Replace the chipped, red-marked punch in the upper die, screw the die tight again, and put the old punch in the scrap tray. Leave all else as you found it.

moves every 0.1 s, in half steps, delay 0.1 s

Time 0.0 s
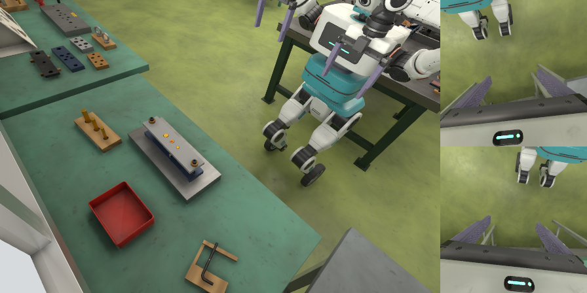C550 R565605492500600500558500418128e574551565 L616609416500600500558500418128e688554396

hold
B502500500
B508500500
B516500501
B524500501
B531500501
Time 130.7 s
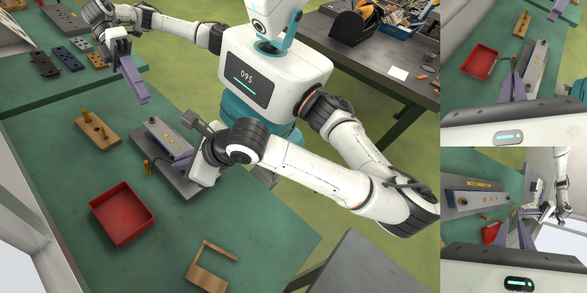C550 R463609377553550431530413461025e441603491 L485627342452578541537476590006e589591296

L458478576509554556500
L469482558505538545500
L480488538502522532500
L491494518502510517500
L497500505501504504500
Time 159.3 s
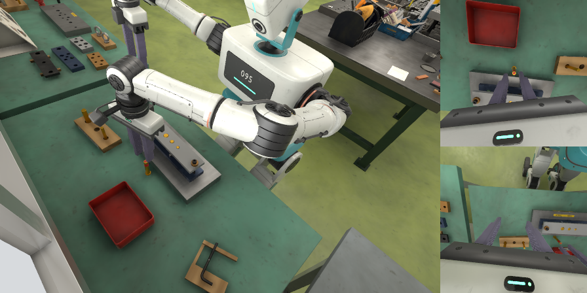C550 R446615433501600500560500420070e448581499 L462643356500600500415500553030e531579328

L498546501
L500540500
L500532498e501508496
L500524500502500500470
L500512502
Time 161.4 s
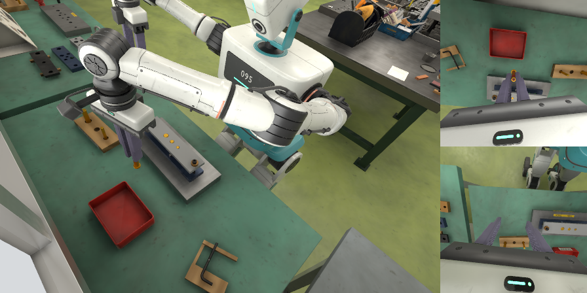C550 R446615433501600500560500420070e448581499 L461624338500600501415499553012e534573329

L494552424
L496572460
L500566485
L501546496
L500522500
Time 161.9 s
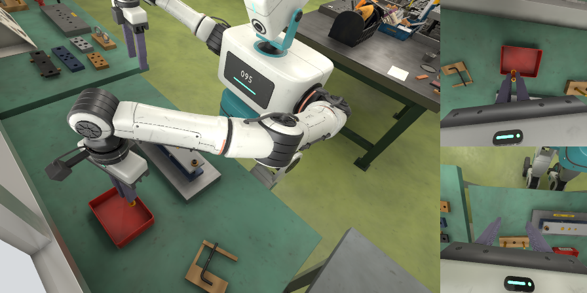C550 R446615433501600500560500420070e448581499 L460638321500600501415499553012e534582323

hold
hold
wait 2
L500520502
L500540502
L500550502
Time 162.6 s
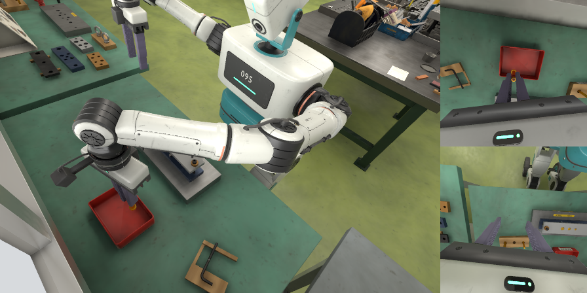C550 R446615433501600500560500420070e448581499 L460643321500600501415499553012e535584322

L500546500
L500536500
L500528500500500500518
L500516500
L500506500
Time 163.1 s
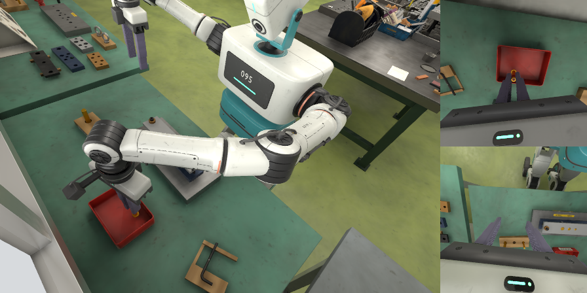C550 R446615433501600500560500420070e448581499 L460654321500600501415499553012e535589320

hold
hold
hold
hold
hold
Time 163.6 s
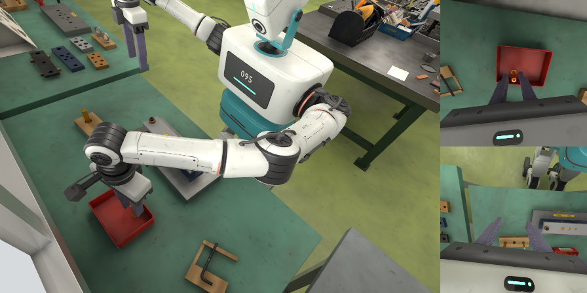C550 R446615433501600500560500420070e448581499 L460655321500600501415499553030e535589320

hold
L500494500
L500464500
L500428500
L501404502
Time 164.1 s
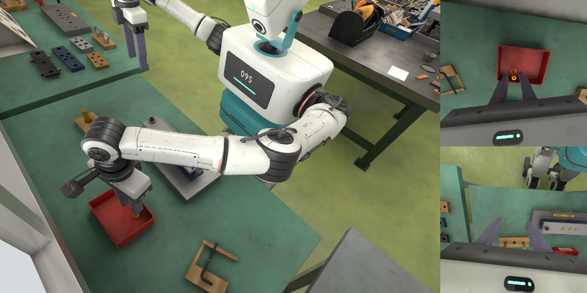C550 R446615433501600500560500420070e448581499 L460649321500600501415499553030e535588320

L506396501
L527400501
L550412505
L579438506e573456457
L597466506
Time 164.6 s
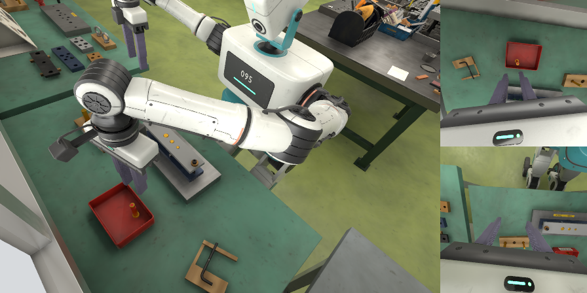C550 R446615433501600500560500420070e448581499 L467623322499600501415499553030e539575322

L598484504
L587490506
L566494507
L545498503
L520500501500500498500
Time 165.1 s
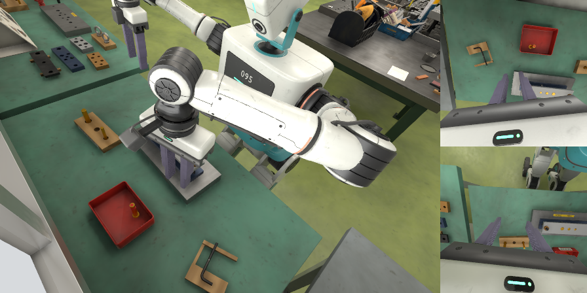C550 R446615433501600500560500420070e448581499 L490619323499600500415499553030e561570309

L506500500
hold
hold
hold
hold
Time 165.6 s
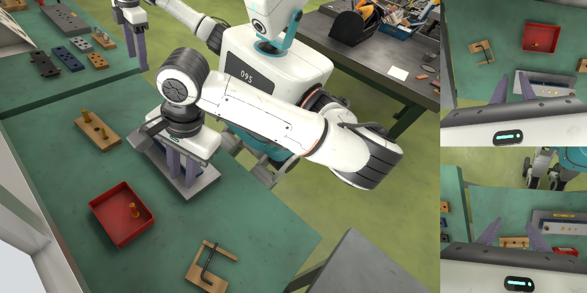C550 R446615433501600500560500420070e448581499 L492619323500600501415499553030e563570308

hold
hold
hold
hold
hold
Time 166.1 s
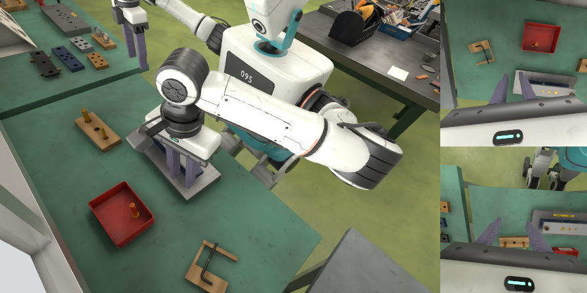C550 R446615433501600500560500420070e448581499 L492619323500600501415499553030e563570308

done
